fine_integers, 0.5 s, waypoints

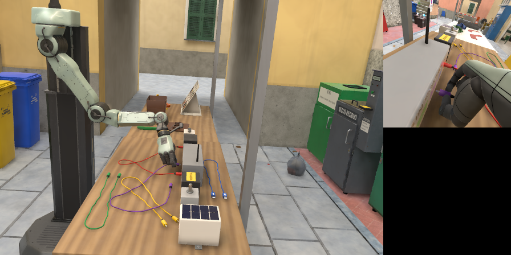R 263 665 35, 4 35 -94, 100 -8 2, 1, tips 23 41 128, 25 68 130, 8 54 75, -14 52 66. Base. Camera 1723 696 697, -96 3 -29, 1 100 7
26275,66549,3501,-21119,-19660,-4023,93,2323,4130,12849,2525,6816,13040,837,5448,7451,-1362,5231,6631,0,0,0

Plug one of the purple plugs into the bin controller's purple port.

26355,67750,3539,-21161,-19697,-3923,0,2423,5129,12349,2625,5916,12540,838,5450,7527,-1361,5229,6715,4,0,1
